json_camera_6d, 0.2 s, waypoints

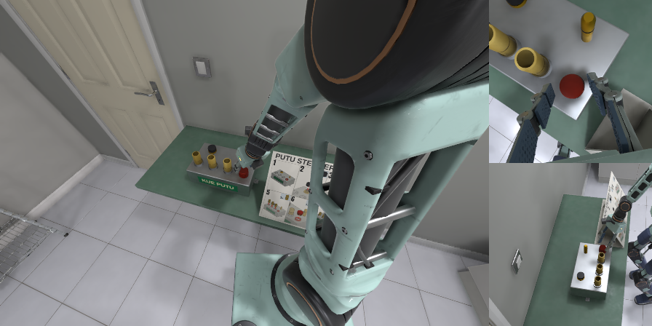R -1 15 693, -18 31 93, 88 -38 30, 56. Camera 704, 0 -65 -76
{"arm": {"position": [-0.001, 0.015, 0.693], "rotation": [-0.444, -0.873, 0.203, 0.877, -0.377, 0.298], "gripper": 0.056}}

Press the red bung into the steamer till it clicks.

{"arm": {"position": [-0.004, -0.016, 0.665], "rotation": [-0.508, -0.840, 0.189, 0.846, -0.446, 0.290], "gripper": 0.058}}
